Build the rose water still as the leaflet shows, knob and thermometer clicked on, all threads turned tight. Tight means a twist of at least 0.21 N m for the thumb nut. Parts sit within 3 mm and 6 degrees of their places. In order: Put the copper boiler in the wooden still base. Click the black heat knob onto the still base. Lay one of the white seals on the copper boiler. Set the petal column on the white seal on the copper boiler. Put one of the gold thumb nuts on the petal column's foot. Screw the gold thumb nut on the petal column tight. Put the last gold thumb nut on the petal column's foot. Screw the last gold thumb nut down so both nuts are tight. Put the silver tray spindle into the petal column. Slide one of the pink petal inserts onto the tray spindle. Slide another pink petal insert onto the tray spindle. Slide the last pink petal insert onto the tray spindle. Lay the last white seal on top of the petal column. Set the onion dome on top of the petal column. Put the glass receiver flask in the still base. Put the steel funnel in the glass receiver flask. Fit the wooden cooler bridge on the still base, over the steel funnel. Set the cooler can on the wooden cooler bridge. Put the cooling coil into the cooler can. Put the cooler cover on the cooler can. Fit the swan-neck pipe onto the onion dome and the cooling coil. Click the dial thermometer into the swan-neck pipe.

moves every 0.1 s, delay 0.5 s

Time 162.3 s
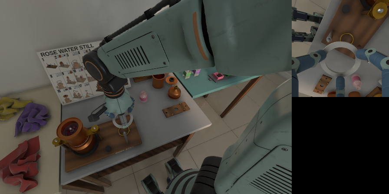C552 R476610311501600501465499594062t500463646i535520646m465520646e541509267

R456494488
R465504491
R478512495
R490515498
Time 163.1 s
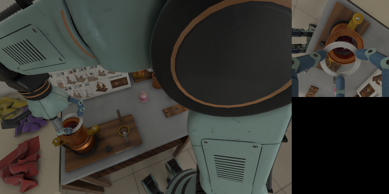C552 R434601301501600500465500594062t500463646i535520646m465520646e514517276

R501501500
R502502500501500501500
R501502500
R500503500
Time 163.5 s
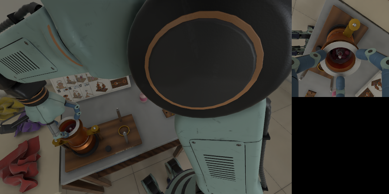C552 R433605301500600500465500594062t500463646i534520646m465520646e513518276

R500505500
R500505501
R500504500
R500505500
R500504500
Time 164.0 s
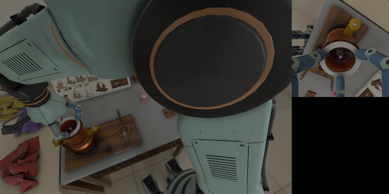C552 R433605301499600501465499594062t500463646i534520646m465520646e514517276

R500500500
hold
hold
hold
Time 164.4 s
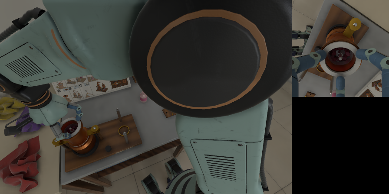C552 R433607301499600501465499594062t500463646i534520646m465520646e513518276

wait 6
R500500500500501500500t500509498i488493497m511493497
R500500500500502500500t500502500i495497499m504497499
Rt500491500i505503500m495503500
R500499500t500486500i510506500m490506500
R500495500500499500500t500484500i511507500m489507500
R500492500500498500500t500491500m493504500
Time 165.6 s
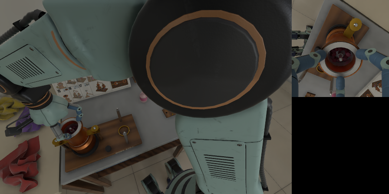C552 R433608301499600501465499593062t500463646i534520646m465520646e513518276

R500494500t500498500i503502500
hold
hold
hold
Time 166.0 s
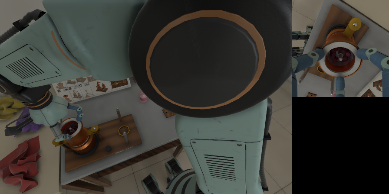C552 R433607301499600501466499594077t500453646i540523646m460523646e514518276

R505492503t500512500i490494500m511494500
R511485507
R522489515t500512500i490494500m510494500
R532500522t500512500i490494500m510494500
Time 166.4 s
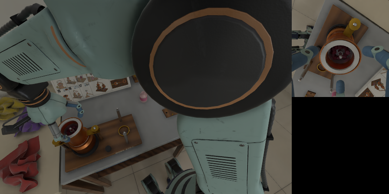C552 R433605301499600501465499593087t500448646i545526646m456526646e514517276

R539506527t500512500i490494500m510494500
R543508530t500501500i499499500m501499500
R544508530t500504499i494496499m506497499
R543509529t500503500i496498500m503498500
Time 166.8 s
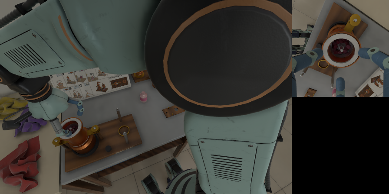C552 R438602304499600501465499593066t500460646i536521647m465520646e519516276

R544509530t500504499i495498499m505498499
R544509530t500507498i492496497m508495497
R543509530t500501500i498499500m502499500
R543509530t500504499i494496498m505497498
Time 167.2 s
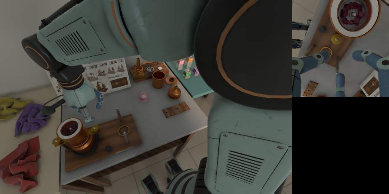C552 R454604315499600501465499594050t500468647i530517647m471516647e526513275

R543509530t500499501i501500501m499500501
R544509530t500498501i502501501m497502501
R543509530i504502502m496502502
R543509531
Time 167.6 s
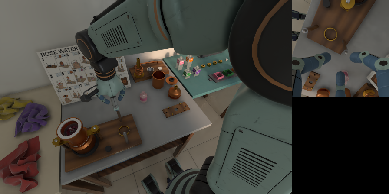C552 R475609329499600500465499594034t500474645i522513645m479512645e534511273

R543509530
R544509530
R544509531501500498500
R544509532
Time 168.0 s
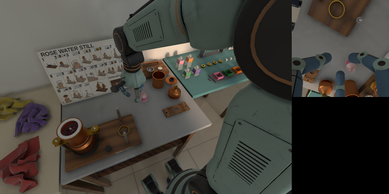C552 R492612340498600500465499594037t500473646i523513646m477513646e536511274

R544509531
R543509530
R544509531500500499500
R542510530
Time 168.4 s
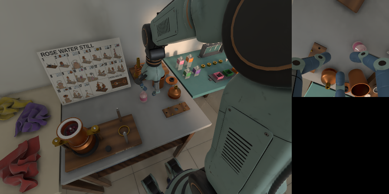C552 R511616353498600500465499594040t500472646i524514647m476514646e536512278

R538515527
R531521522
R519521514
R507518506
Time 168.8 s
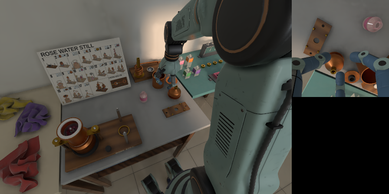C552 R531620366499600500465500594040t500472646i524514647m476514647e537515287

R501511501
hold
R500500500
hold
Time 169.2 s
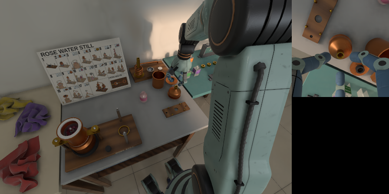C552 R546627376499600500465500594040t500472646i524514647m476514647e540520299

R500502500t500504500i496498500m504498500
R499510501
R498519501t500504500i496498500m504498500
R498521501t500504500i496498500m504498500
R499518501t500504500i496498500m504498500
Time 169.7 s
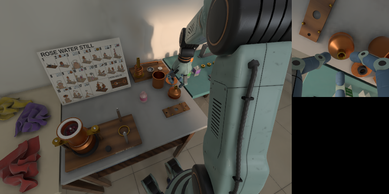C552 R547631377500600500465500594040t500472646i524514647m476514647e541522303

R500510500t500504500i496498500m504498500
Rt500504500i496497500m504497500
R500500500t500504500i496497500m504497500
Rt500504500i496497500m504497500
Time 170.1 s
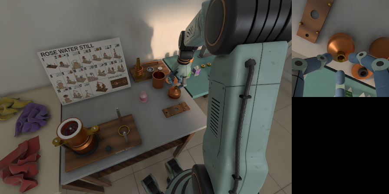C552 R546636377500600500465500594032t500476646i521512647m479512647e541524306

Rt500504500i495498500m505498500
Rt500499500i495498500m501500500
Rt500504498i494497497m506497497
Rt500512494i485491490m516491490
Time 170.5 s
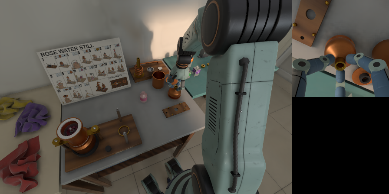C552 R546640377500600500465500594021t500481646i516509647m484509647e541525307

Rt500516492i481489487m520488487
Rm520489488
R500499500t500514493m519490489
R500494500m519491489
R500488500
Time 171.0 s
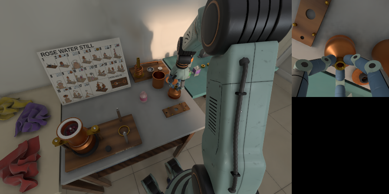C552 R546640377500600500465500594016t500483646i513507647m486508647e541525307

R499481499
R498474498
R495464496t500515492i480488486m521490487
R490459493t500517491i477487484m523489485
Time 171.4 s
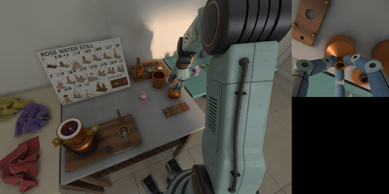C552 R546640377500600500465500594013t500485646i512507646m487506646e541525307

R483457488t500519489i475485481m526487482
R476459483
R470465478m525488483
R465472475
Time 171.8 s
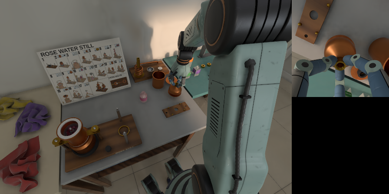C552 R546630377500600500465500594013t500485646i512507646m487506646e540521301

R460479473
R458485472
R459489471
R458489471
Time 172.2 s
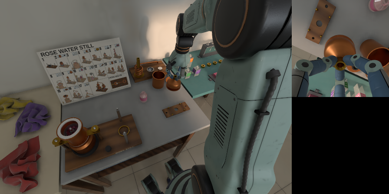C552 R537613371500600501465499594013t500485645i513507646m487506646e538515289

R459490471
R458490471499500501500
R457490471
R458491472
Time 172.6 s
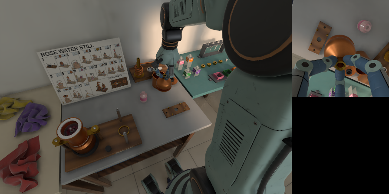C552 R522605361501600501465500594013t500485645i513507646m487506646e537512280

R458490471
R458490471
R458490472
R457490471
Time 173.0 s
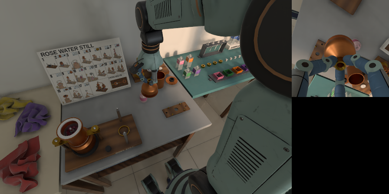C552 R504600349501600501465500594013t500485645i513507646m487506646e537511272

R457490471
R457490471
R458490472
R458491471
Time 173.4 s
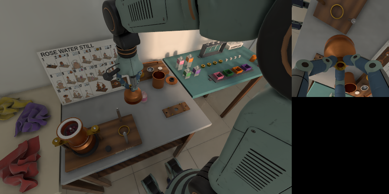C552 R483595335501600501465499594013t500485645i513507646m487506646e538510270

R458490471
R457490471
R458490472
R462492474499500501500
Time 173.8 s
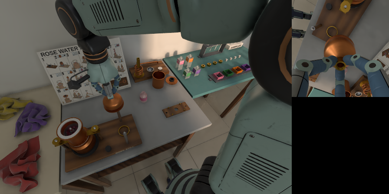C552 R467592324501600501465499594013t500485645i513507646m487506646e535511272

R468497478
R475504483
R485509490
R494510496t500518490i474484480m525489483
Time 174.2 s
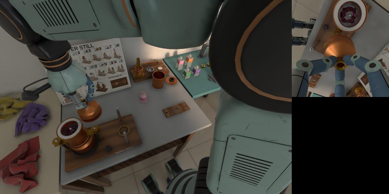C552 R449587311501600501465499594013t500485645i513507646m487506646e527513274

R499506499
R500502500
hold
hold
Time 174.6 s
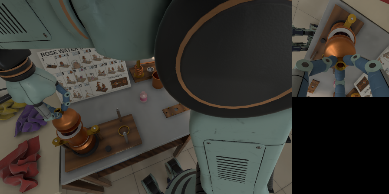C552 R434586302500600500465500594013t500485645i513507646m487506646e517516275

hold
R501501501500500501500
R501502501500500502500
R501503501
